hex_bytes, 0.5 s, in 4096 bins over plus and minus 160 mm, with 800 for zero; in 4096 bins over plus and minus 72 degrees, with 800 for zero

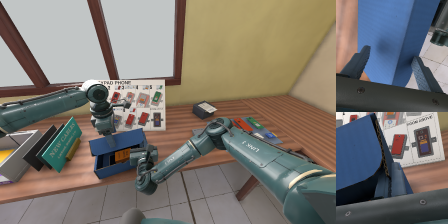R -122 437 390, -24 5 97, 97 10 23, 2. L -230 373 344, 0 100 0, 32 0 -95, 72. Base. Head -14 35. Camera 540, 0 58 81, 100 0 0

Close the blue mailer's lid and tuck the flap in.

800800800800800800FFF7FC7D9868800800800589800800800800800
